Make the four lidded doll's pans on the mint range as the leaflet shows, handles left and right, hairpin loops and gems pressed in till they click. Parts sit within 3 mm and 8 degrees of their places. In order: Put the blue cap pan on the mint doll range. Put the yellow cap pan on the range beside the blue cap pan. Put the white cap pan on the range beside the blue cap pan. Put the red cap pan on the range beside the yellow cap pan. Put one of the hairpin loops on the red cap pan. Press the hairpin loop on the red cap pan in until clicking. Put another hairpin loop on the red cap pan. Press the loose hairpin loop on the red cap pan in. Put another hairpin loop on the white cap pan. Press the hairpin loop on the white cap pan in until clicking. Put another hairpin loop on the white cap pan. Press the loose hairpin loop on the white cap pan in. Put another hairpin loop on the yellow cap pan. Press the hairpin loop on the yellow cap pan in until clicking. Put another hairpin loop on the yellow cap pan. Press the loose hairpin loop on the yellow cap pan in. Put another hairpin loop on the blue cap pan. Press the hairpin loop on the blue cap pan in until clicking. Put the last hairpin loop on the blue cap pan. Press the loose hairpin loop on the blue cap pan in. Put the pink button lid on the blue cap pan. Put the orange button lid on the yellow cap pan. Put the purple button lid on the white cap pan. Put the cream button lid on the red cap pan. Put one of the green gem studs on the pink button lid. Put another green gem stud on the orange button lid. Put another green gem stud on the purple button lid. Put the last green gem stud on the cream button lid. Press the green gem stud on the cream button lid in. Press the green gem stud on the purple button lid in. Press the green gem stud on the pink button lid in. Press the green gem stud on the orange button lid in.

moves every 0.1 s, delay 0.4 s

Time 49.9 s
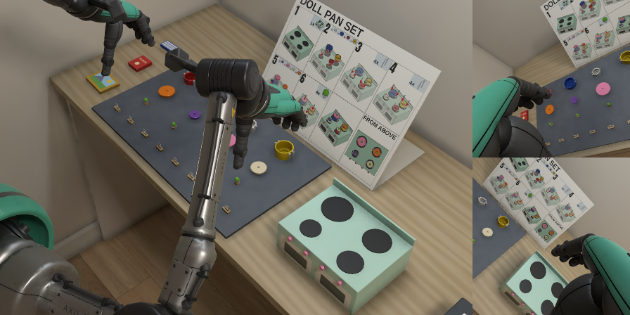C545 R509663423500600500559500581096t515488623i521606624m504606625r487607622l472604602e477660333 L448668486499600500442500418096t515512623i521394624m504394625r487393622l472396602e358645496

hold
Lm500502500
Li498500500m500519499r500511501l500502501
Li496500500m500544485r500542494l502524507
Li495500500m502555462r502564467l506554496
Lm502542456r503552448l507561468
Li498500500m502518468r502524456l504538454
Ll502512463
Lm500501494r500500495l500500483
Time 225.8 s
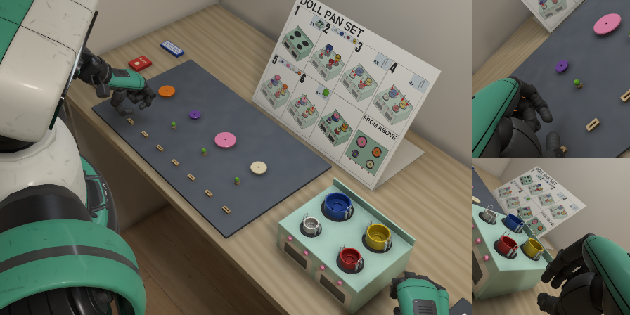C545 R568720383504587550507450586012t515533624i521560625m504561625r488561622l472563609e489702314 L435742532505600504418507443004t517467606i518439607m506457574r490460566l478461559e366632487

L492501506500497500500
hold
hold
hold
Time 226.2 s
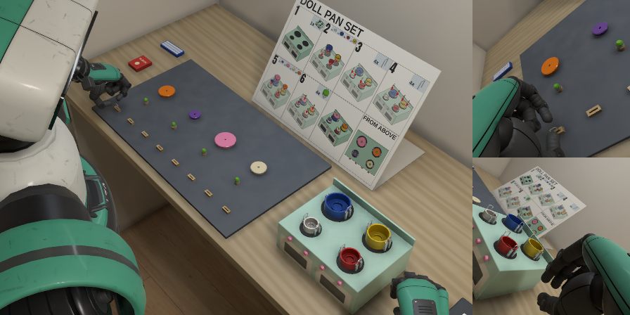C545 R568720383504587550507450586012t515533624i521560625m504561625r488561622l472563609e489702314 L422745540505600505428507431004t517467606i518439607m506457574r490460566l478461559e362636484

hold
L504504504
L507509507500499500500
L507513507
L504514504
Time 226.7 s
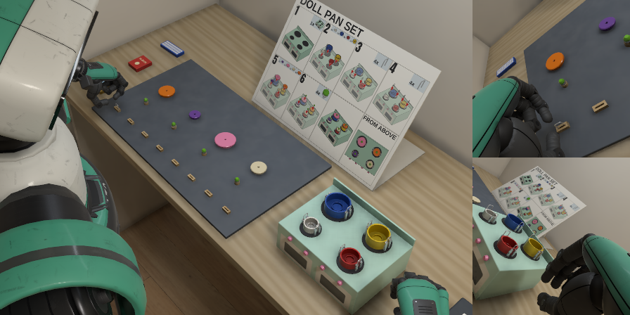C545 R568720383504587550507450586012t515533624i521560625m504561625r488561622l472563609e489702314 L422745541505600505429507430004t517467606i518439607m506457574r490460566l478461559e362636484

L501509501
hold
hold
Lt500497500i500502500
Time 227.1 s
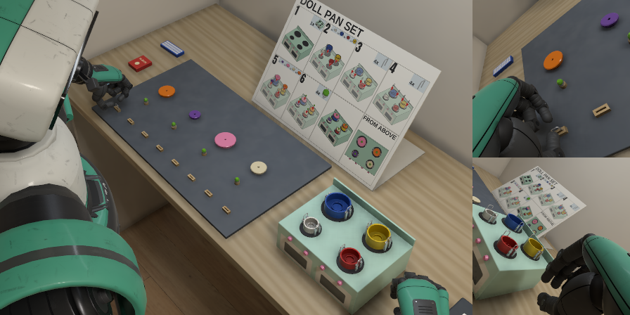C545 R568721383504587550507450586012t515533624i521560625m504561625r488561622l472563609e489702314 L424750543505600505429507430004t517467606i518439607m506457574r490460566l478461559e364641486

Lt500495500i500505500
hold
Li500505500
Li501505500
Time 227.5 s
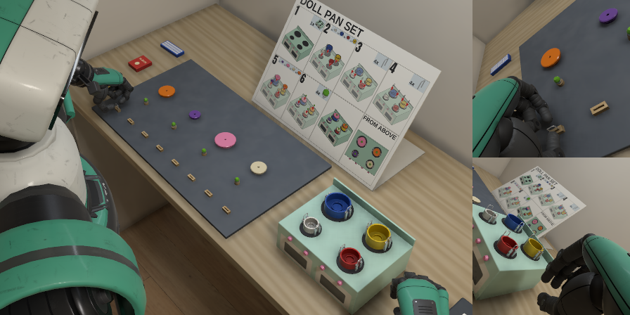C545 R568720383504587550507450586012t515533624i521560625m504561625r488561622l472563609e489702314 L424751543505600505429507430004t517467606i518439607m506457574r490460566l478461559e364642486

Lt500499500i501505500
Lt500498500i501504500
Lt500497500
Lt500500499i500501499
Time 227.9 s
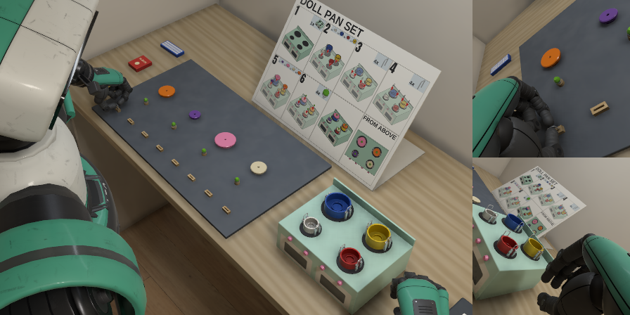C545 R568720383504587550507450586012t515533624i521560625m504561625r488561622l472563609e489702314 L424751543505600505429507430000t517462606i519445608m506457574r490460566l478461559e364642486

Lt500500499m500500498r500500499l501500499
Lt500499499i500503499r500500498l501500498
Li500502499m500500497r500500497
Lr500499498
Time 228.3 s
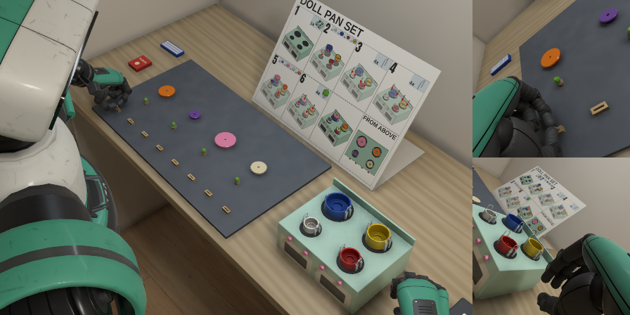C545 R568720383504587550507450586012t515533624i521560625m504561625r488561622l472563609e489702314 L424751543505600505429507430000t517461607i520448608m506457574r490460566l478461559e364642486

hold
Lm500500499l500500499
Lr500500499
hold
L500500501
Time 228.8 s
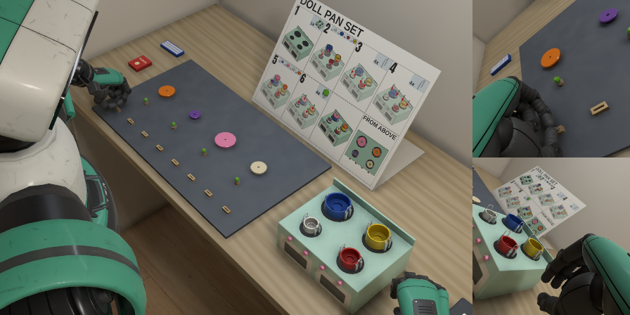C545 R568720383504587550507450586012t515533624i521560625m504561625r488561622l472563609e489702314 L424751543505600505429507430000t517462606i519449608m506456571r490459563l479461557e364642486

L501499501
L501499501501500500500e497504497
Le495506495
hold
L499499500
L500496500
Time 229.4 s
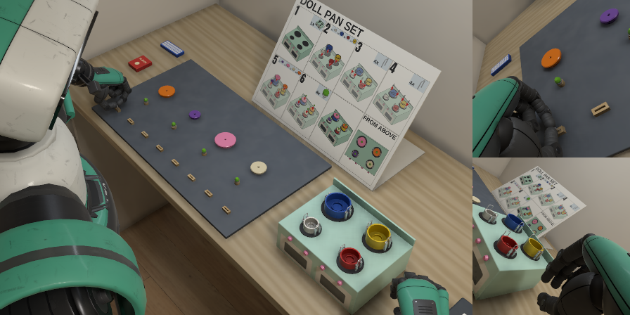C545 R568720383504587550507450586012t515533624i521560625m504561625r488561622l472563609e489702314 L424750544505600505429507430000t517462606i519449608m506456570r490459562l479461556e364641486

L501490500
L502483498500503500500
L506478495500507499500
L517479486500511499500
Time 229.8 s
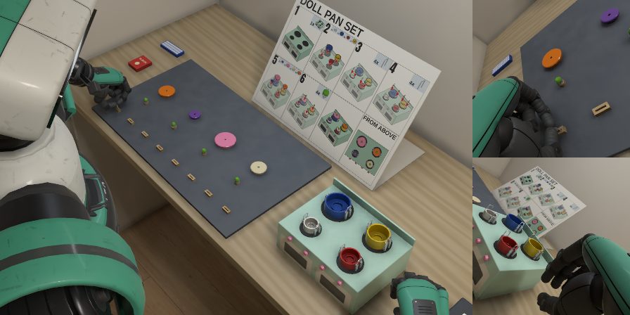C545 R568720383504587550507450586012t515533624i521560625m504561625r488561622l472563609e489701314 L424750544505600505429507430000t517461606i519449608m506456570r490459562l479461556e363643485

L529483478499513500500
L537488473499514500500
L541491470499515500500
L542492469499515500500
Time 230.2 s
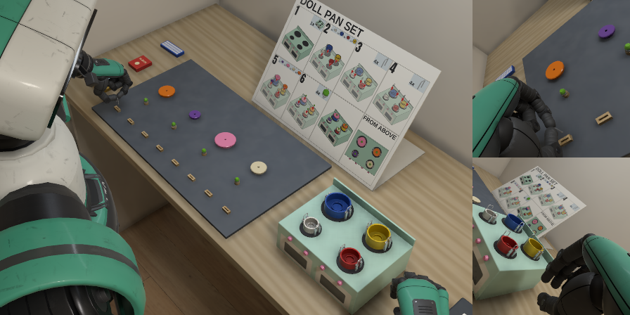C545 R568720383504587550507450586012t515533624i521560625m504561625r488561622l472563609e489701314 L428742541506600505423508437000t517461606i519449608m506456570r490460562l479461556e364634486

L542492468500514500500
L542491469500514499500
L541491469499515499500
L541492469499515500500e524497514
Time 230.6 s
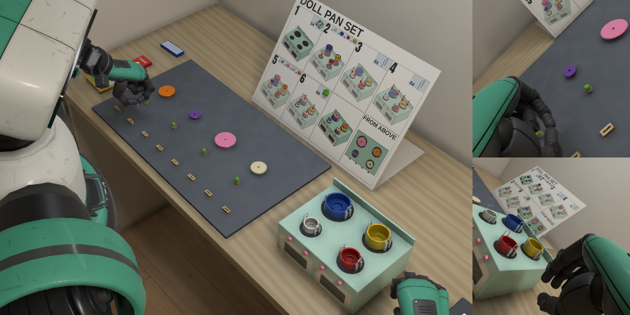C545 R568720383504587550507450586012t515533624i521560625m504561625r488561622l472563609e489701314 L442737530506600503412507453000t517461606i519449608m506456570r490460562l479461556e368630489

L542492469500514500500e527497514
L542491470500514499500e527497513
L540491471499514499500e530498513
L539491472499513499500
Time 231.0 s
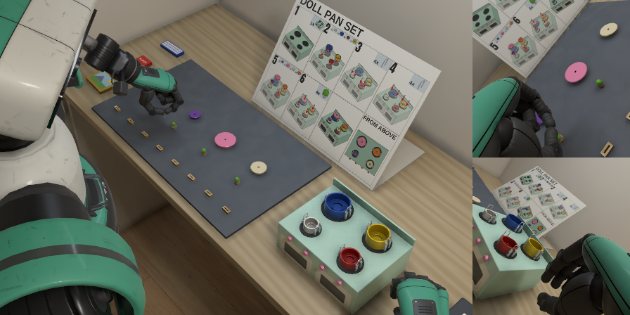C545 R568720383504587550507450586012t515533624i521560625m504561625r488561622l472563609e489701314 L461734516507600501404507473000t517461606i519449608m506456570r490460562l479461556e377627495

L537492473500512499500
L539492473500512499500e524511509
L542491472500513499500e514529508
L540492472500513499500e498560503
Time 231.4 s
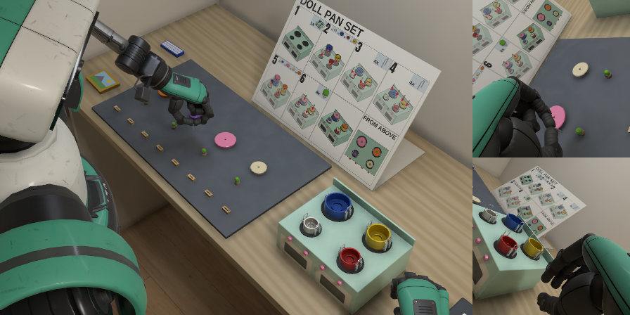C545 R568720383504587550507450586012t515533624i521560625m504561625r488561622l472563609e489702314 L478730503507600499400507494000t517461606i519449608m506456570r490460562l479461556e389626501

L535492476500512499500e490582494
L533491477500511499500e502583487
L535492475500512499500
L541492469500514499500
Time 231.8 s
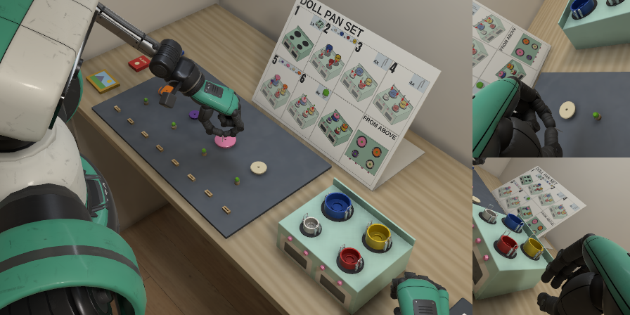C545 R568721383504587550507450586012t515533624i521560625m504561625r488561622l472563609e489701314 L497727489506600498401507515000t517461606i519449608m506456570r490459562l479461556e397641505

L544491467500515500500
L544491467500515500500
L543491468500514499500
L542492468500514499500
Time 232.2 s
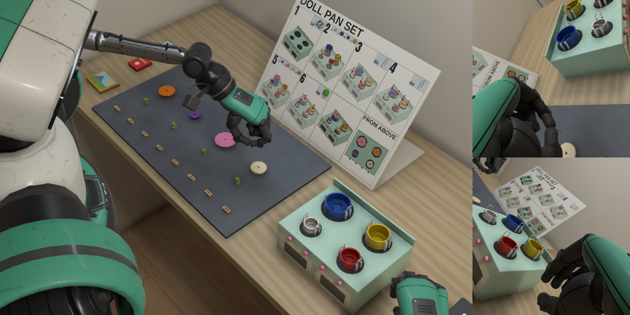C545 R568720384504587550507450586012t515533624i521560625m504561625r488561622l472563609e489702314 L510724480507600496405508531000t517461606i519449608m506456570r490459562l479461556e400666500

L540494469500514499500
L538497471500513499500
L532505476500511499500
L525512481500508499500
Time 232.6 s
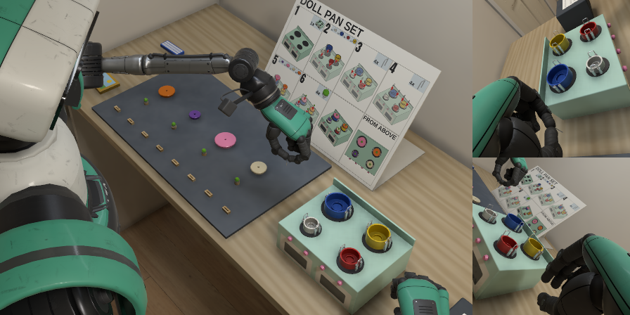C545 R568720383504587550507450586012t515533624i521560625m504561625r488561622l472563609e489702314 L529721466505600494414508551000t517461606i519449608m506456570r490459562l479461556e421682494

L514515489500505499500
L505514496
L500509500
hold
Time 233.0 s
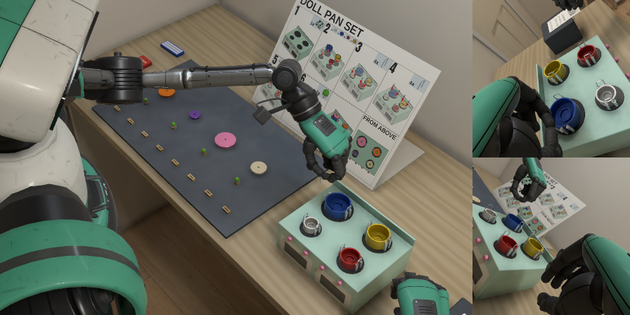C545 R568721383504587550507450586012t515533624i521560625m504561625r488561622l472563609e489702314 L544721454504600493426508566000t517461606i519449608m506456570r490459562l479461556e442685485

hold
L500500500
hold
L500500500501499500500
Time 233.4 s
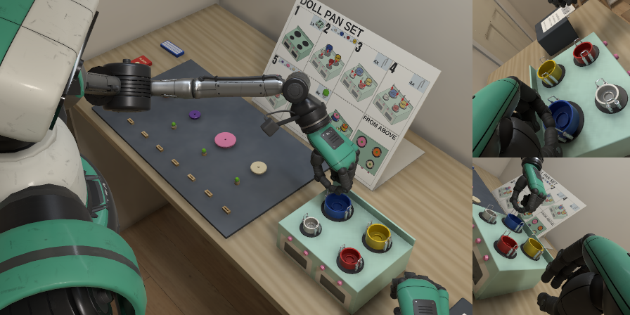C545 R568720383504587550507450586012t515533624i521560625m504561625r488561622l472563609e489702314 L547726453505600493428509568000t517461606i519449608m506456570r490459562l479461556e446686482

L499500500
L499500500501499501500
L499500500501498501500
L500501500
L500503500
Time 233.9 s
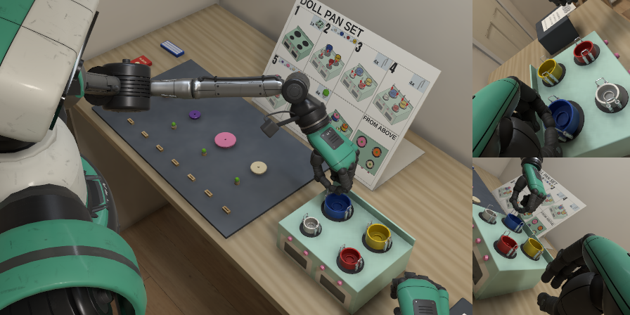C545 R568720383504587550507450586012t515533624i521560625m504561625r488561622l472563609e489702314 L547726453505600494427508568000t517461606i519449608m506456570r490459562l479461556e446686482

L500503500
L499503500
L500502500
L500501500
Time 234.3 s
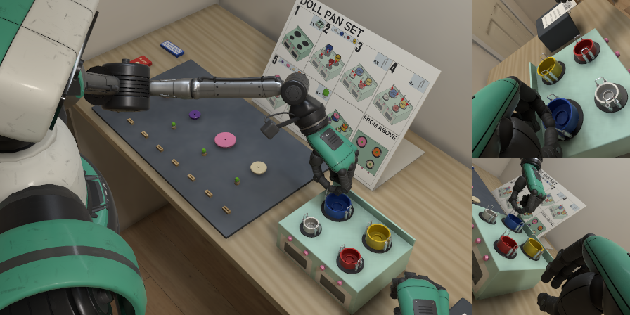C545 R568720383504587550507450586012t515533624i521560625m504561625r488561622l472563609e489702314 L547727453504600495426507567000t517461606i519449608m506456570r490459562l479461556e446686482

hold
hold
Lt501498499i500501500
Lt500499500i500501500
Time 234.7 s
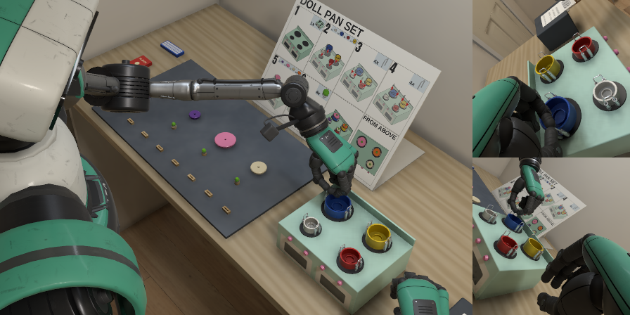C545 R568720383504587550507450586012t515533624i521560625m504561625r488561622l472563609e489702314 L547728453504600495426507567000t517461606i519449608m506456570r490459562l479461556e446687482

Lt500501500i500499500
Lt500502500
Lt500502500i500498500
Lt500503500i500497500
Lt500502500i499496500m500500501r500500501l500500501
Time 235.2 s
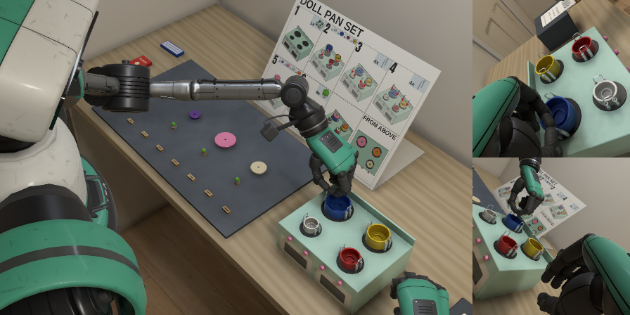C545 R568720383504587550507450586012t515533624i521560625m504561625r488561622l472563609e489702314 L547728453504600495426507567000t517461606i519448608m506456570r490459562l479461556e446687482

Lt500499500i499496500m500500502r500500502l500500502
hold
L499499501t500499500m500500502r500500502l500500502
Lm500500502r500500502
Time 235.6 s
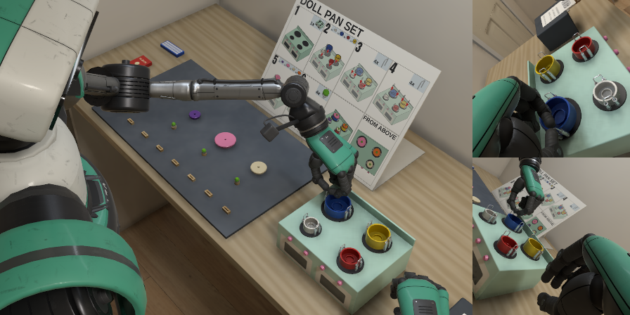C545 R568720383504587550507450586012t515533624i521560625m504561625r488561622l472563609e489702314 L547728453504600495426507567000t517464606i519446608m506456570r490459562l479461556e446687482

hold
L499500500
L499500501
L499499501
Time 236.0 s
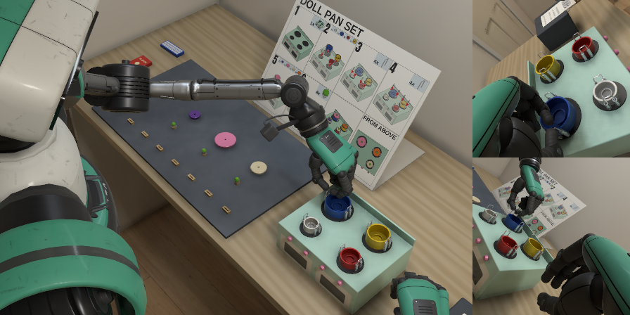C545 R568720383504587550507450586012t515533624i521560625m504561625r488561622l472563609e489702314 L546728453504600495426507567000t517463606i518443608m506457573r490460565l478461559e445687482

L499496500
L499493500501501500500t500498500i500502500
L500494501501502500500t500496500i500505500
L500497500501503501500t500496500
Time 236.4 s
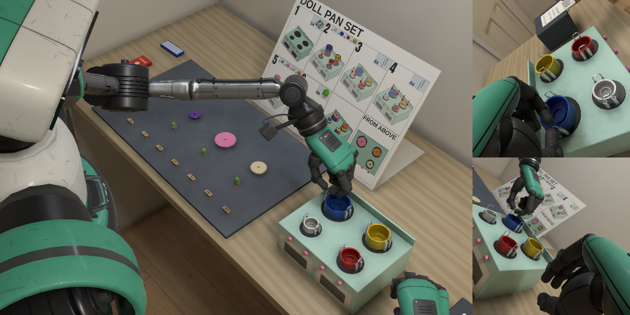C545 R568720383504587550507450586012t515533624i521560625m504561625r488561622l472563609e489702314 L546728453504600495426507567000t517463606i518442608m506457574r490460566l478461559e445687482

L500500500501504501500t500496500i500505499
L501500500501505501500t500497500i500503499
L501499501502505501500t501499499i501503499l501500500
L500499501502504501500t501499498i501503498m500500497r500500497l501500498
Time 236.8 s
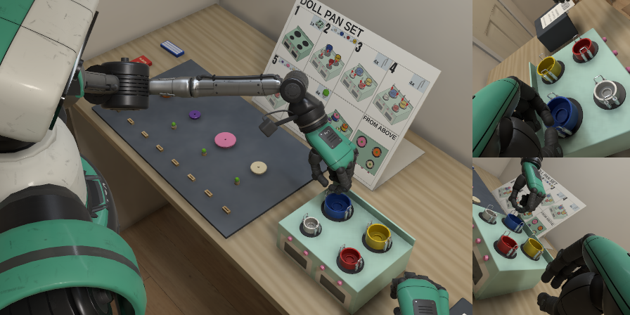C545 R568720383504587550507450586012t515533624i521560625m504561625r488561622l472563609e489702314 L546726453504600496427506569000t517460606i519446608m506457574r490460566l478461559e446686482

L500500501501504501500
L500499501501504501500t500498499m500500497r500500497l500500497
L500499500502504501500i500502499m500500497r500500497
L500500500502503501500r500499498l500499498
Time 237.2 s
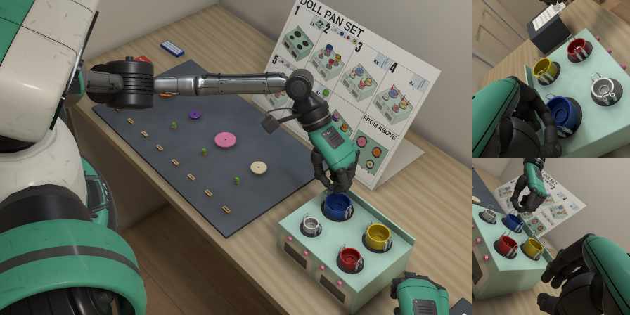C545 R568720383504587550507450586012t515533624i521560625m504561625r488561622l472563609e489702314 L546726454502600498432503573000t518459606i519448608m506457573r490460565l479461559e448685482

L500500500501502501500r500499498
hold
hold
L500502500
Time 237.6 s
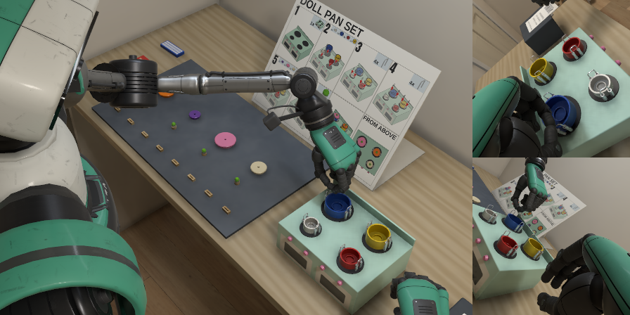C545 R568720383504587550507450586012t515533624i521560625m504561625r488561622l472563609e489702314 L546726454501600500436501577000t518459606i519448607m506456570r490460562l479461556e450684481

L500504500
L500505500
L500505501
L500506501
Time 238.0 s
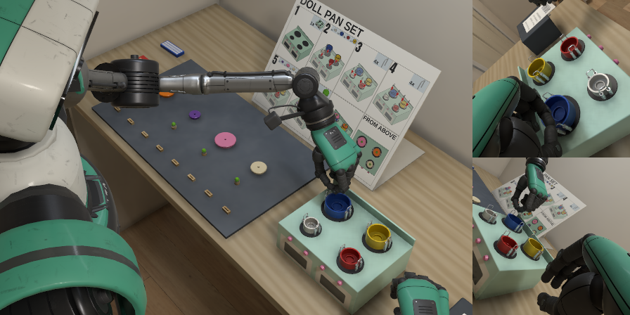C545 R568720383504587550507450586012t515533624i521560625m504561625r488561622l472563609e489702314 L546726454500600500437500578000t518459606i519448608m506457569r490459561l479460555e451683481

L500508501t500499499
L499510501
L499511502i500501501
Li500500501
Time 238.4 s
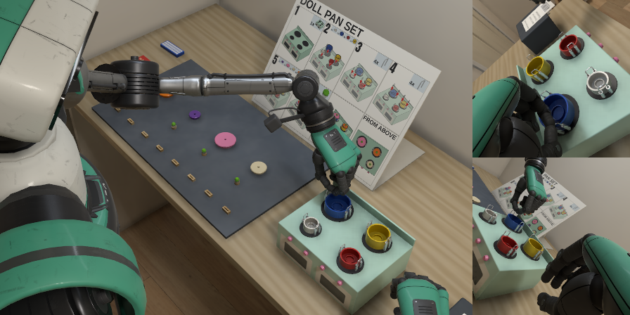C545 R568720383504587550507450586012t515533624i521560625m504561625r488561622l472563609e489702314 L546727454500600500437500578000t518459606i519448606m506457569r490459561l479460555e451684481

L498510502
L498510502
L498509502
L499505501
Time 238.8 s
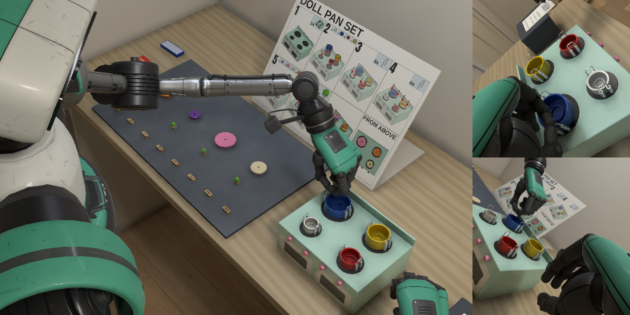C545 R568720383504587550507450586012t515533624i521560625m504561625r488561622l472563609e489702314 L547728454501600500437501578000t518460605i520449605m506457569r490459561l479460555e451684480

L499500501
L499495500t500499500
L499491500
hold
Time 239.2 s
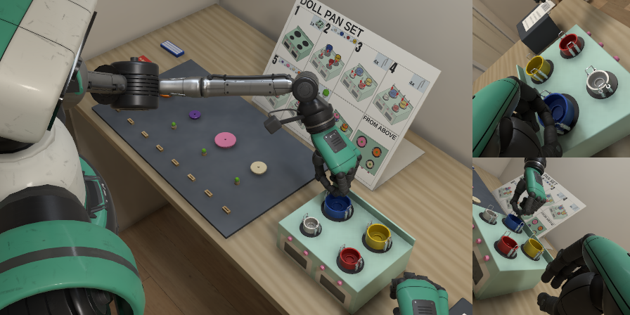C545 R568720383504587550507450586012t515533624i521560625m504561625r488561622l472563609e489702314 L547728454501600500437501578000t518460605i520449605m506457569r490459561l479460555e451684480

L500497500
hold
hold
L500496500
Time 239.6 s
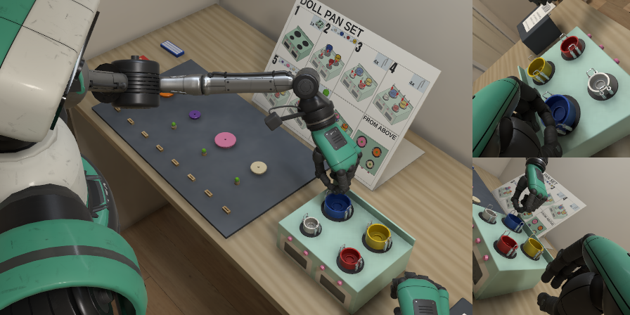C545 R568721383504587550507450586012t515533624i521560625m504561625r488561622l472563609e489702314 L546726454500600500437500578000t517460605i519448607m506457569r490459561l479460555e451684481

L500492500
L500486500t500498500
L499483500i500502500
L499485500
L500490500
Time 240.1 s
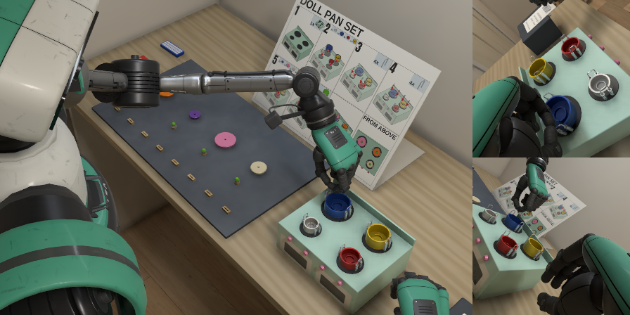C545 R568720383504587550507450586012t515533624i521560625m504561625r488561622l472563609e489702314 L546725454500600500437500578000t517460605i519448607m506457569r490459561l479460555e451683481

hold
hold
hold
Lt501499500i500500501
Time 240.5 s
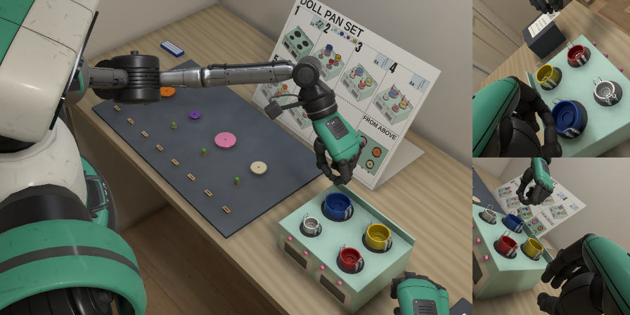C545 R568720383504587550507450586012t515533624i521560625m504561625r488561622l472563609e489702314 L546719454500600500437500578000t517460606i519448608m506457569r490459561l479460555e451682482

Lt501507508i498489511
Lt500525518i496469518m500500502r500500502l500500501
Lt499543517i496454514m500501503l500500502
Lt497540509i498460504m500500505r500499503l501502503
Lt499526501r500500502l501501503
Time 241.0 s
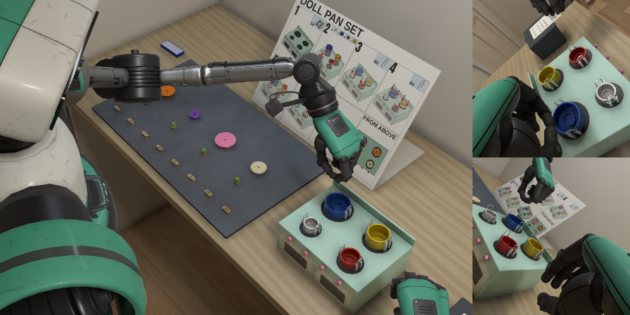C545 R568720383504587550507450586012t515533624i521560625m504561625r488561622l472563609e489702314 L546718454500600500437500578000t517460606i519448608m506457569r490459561l479460555e452681482

Lt499513498i501491498r500500502
Lt499507498
Lr500501501l500500501
L500499499t499496501i499501501r500501501
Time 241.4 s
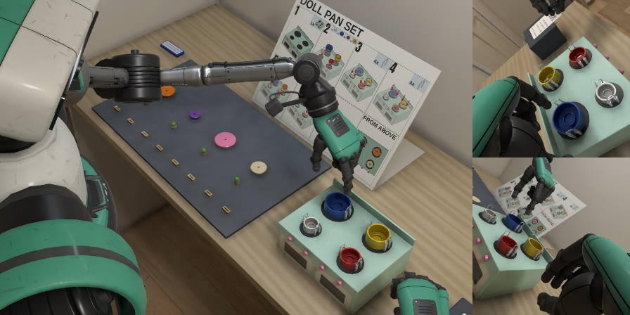C545 R568720383504587550507450586012t515533624i521560625m504561625r488561622l472563609e489702314 L546718454500600500437500578053t517498625i515403626m506457572r490459563l479460557e452681482

L500499497500498500500t500489502i500507502r500501501
L501499495499496500500t500484501i500511501
L501500490499492500500i500512501
L503500483500488500500t500491499i500508499
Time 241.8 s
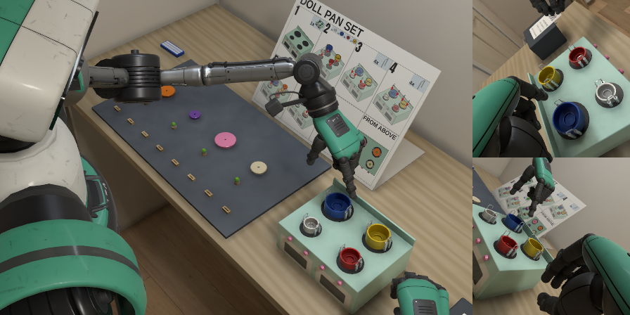C545 R568720383504587550507450586012t515533624i521560625m504561625r488561622l472563609e489702314 L546718454500600500437500578071t515512623i516394624m506457574r490459565l479461559e452681482

L503500479500485500500t500490500i500509500
L503500477500483500500i500511500
L503499477500482500500t500498500i500505500
L504499476500482500500t500495500i500502500m500500499r500500499l500500499
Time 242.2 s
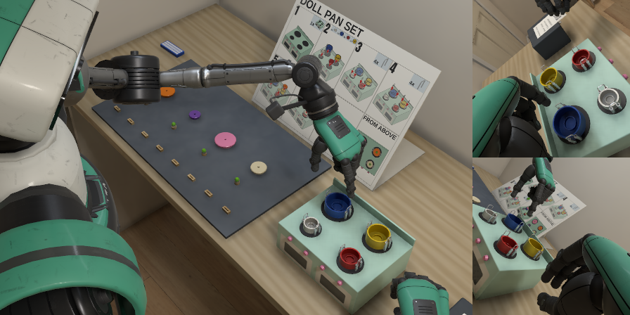C545 R568720383504587550507450586012t515533624i521560625m504561625r488561622l472563609e489702314 L547718452500600499432500573050t515497625i515407626m506457574r490460566l479461560e451682482

L504500476500482500500t500501500i500501500m500500501r499500500l500500501
L504500476500482500500i500501500l500500501
L503500477500482500500t500497500i500506500m500500499r500500499l500500499
L503499476500482500500t500498500i500503500m500499500r500500501l500500499e508505487
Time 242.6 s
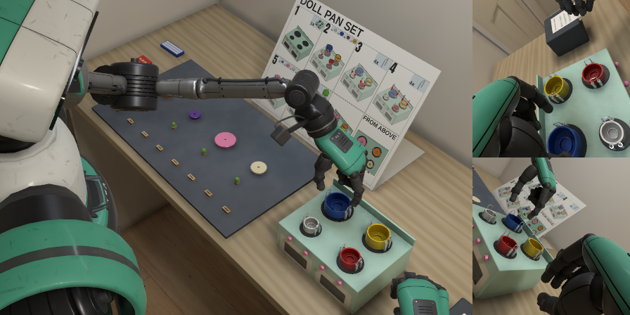C545 R568720383504587550507450586012t515533624i521560625m504561625r488561622l472563609e489702314 L548718442500600500416500554036t515488625i515418626m506457574r490460566l479461560e450685480

L503500476500482500500t500496500i500503500m500500499r501500500
L504499477500483500500t499500500i500499500m500500501r500500501l500500501
L504500477500483500500
L504500478501483500500t500501500
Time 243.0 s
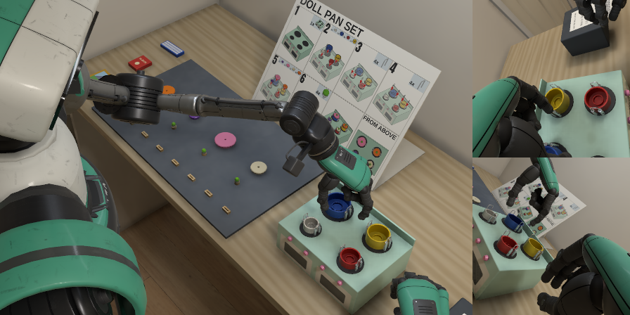C545 R568720383504587550507450586012t515533624i521560625m504561625r488561622l472563609e489702314 L550718432500600500404500529035t515488625i515419626m506457574r490460566l479461560e452688475

L503506480501485500500
L502511484500489500500
L500515491500493500500
L500515497
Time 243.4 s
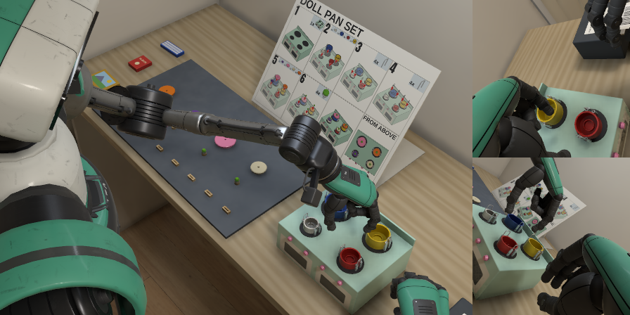C545 R568720383504587550507450586012t515533624i521560625m504561625r488561622l472563609e489702314 L552718422500600499400500503032t515485625i515421626m506456574r490460566l478461560e457691467

L500510500
hold
hold
L499506500
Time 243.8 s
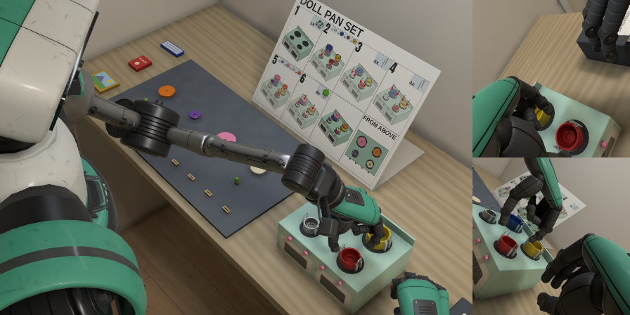C545 R568720383504587550507450586012t515533624i521560625m504561625r488561622l472563609e489702314 L553722416500600500401500485032t515486625i515420626m506456574r490460566l478461560e459693459

L499511500
L499513500
L499511500
L499507501
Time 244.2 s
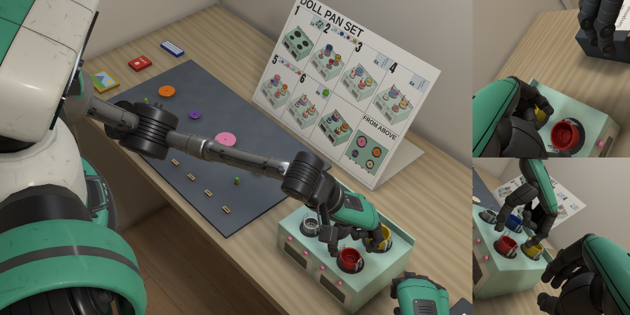C545 R568720383504587550507450586012t515533624i521560625m504561625r488561622l472563609e489702314 L553725416500600500401500485032t515486625i515420626m506456574r490460566l478461560e459694459

hold
hold
Lt500497500i500503500
Lt500495500i500505500
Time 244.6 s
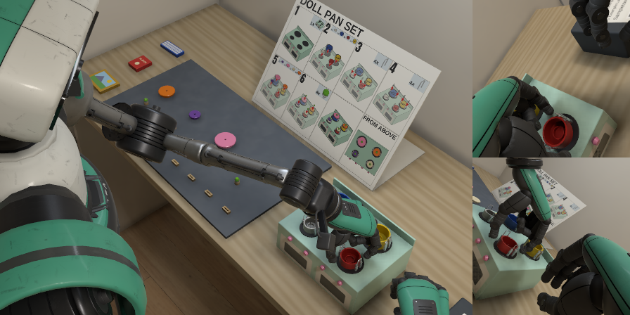C545 R568720383504587550507450586012t515533624i521560625m504561625r488561622l472563609e489702314 L552730416500600500401500485032t515486625i515420626m506456574r490460566l478461560e457695458

Lt500495500i500505500
Lt500495500i500506500
Lt500496500i500506500
Lt500496500i500506500
Lt500496500i500506500
